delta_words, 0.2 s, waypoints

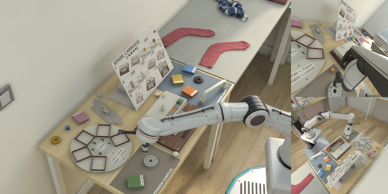R 23 1336 1074, -2 100 2, 16 -2 99, 14, tips 24 42 155, 24 92 157, 9 62 105, -14 57 93, -31 56 85. Base. Camera 1391, 1 70 72, 100 -1 0

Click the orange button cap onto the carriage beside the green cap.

R left 3 down 8 near 5 cw 1 tipright 2t500500500i500500500m500500500r500500499l500500500
